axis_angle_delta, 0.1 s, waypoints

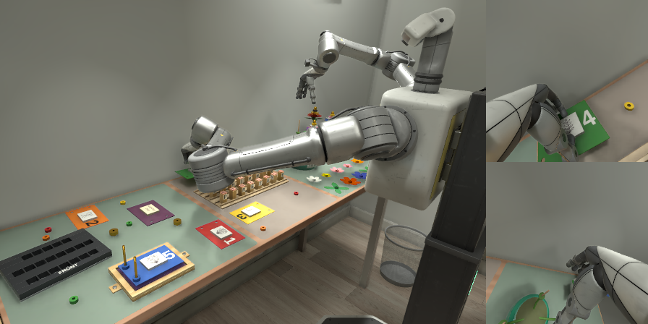R 603 -307 316, 0 0 -100, 87 -49 0, 104, tips 9 -10 133, 25 112 135, 7 113 135, -11 113 131. L 770 179 56, -1 -13 -99, -100 9 -1, 22, tips 15 -22 122, 18 -74 124, 7 -47 71, -11 -45 63. Base. Camera -181 966 569, 62 -70 -36, -73 -68 5

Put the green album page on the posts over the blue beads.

right position: 0.0 0.0 0.1; rotation: 0.37 -0.10 0.92 0.4
left position: -5.9 7.0 2.3; rotation: -0.46 0.88 -0.11 0.3; gripper: 0.7; thumb: 0.1 -1.0 -0.2; index: 0.2 0.9 -0.3; middle: 0.0 -0.1 -0.2; ring: 0.0 -0.1 -0.2
base: 0.0 -0.1 0.0
